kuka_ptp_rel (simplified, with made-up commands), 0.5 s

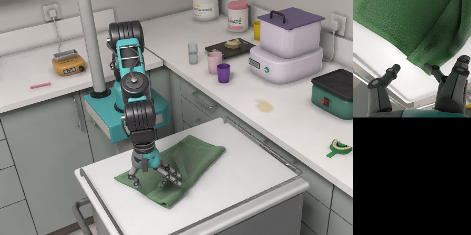R joints 109 49 68 -1 62 -81, -179 -570 68, 0 0 -100, 88 -47 0, 46, tips 0 -31 122, 19 85 110, 0 30 123, -19 87 108. Camera -530 -1489 859, 38 77 -51, 87 -48 -7

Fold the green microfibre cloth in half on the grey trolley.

PTP_REL {A1 -0.14, A2 0.42, A3 0.08, A4 0.16, A5 -0.38, A6 -0.93}
GRIP(46.0)
